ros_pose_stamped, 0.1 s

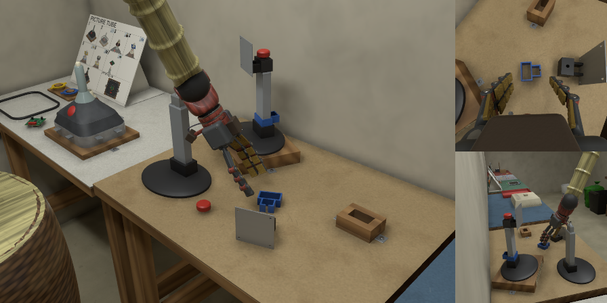R 670 -152 73, 18 -47 -86, -94 -35 0, 87. Camera -184 -715 717, 70 52 -48, 58 -81 -3
pose: {position: {x: 0.6704, y: -0.1516, z: 0.0734}, orientation: {x: 0.792, y: -0.551, z: 0.215, w: 0.148}}
gripper: {position: 0.0870}

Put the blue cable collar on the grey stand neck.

pose: {position: {x: 0.6716, y: -0.1539, z: 0.0679}, orientation: {x: 0.793, y: -0.551, z: 0.215, w: 0.148}}
gripper: {position: 0.0770}
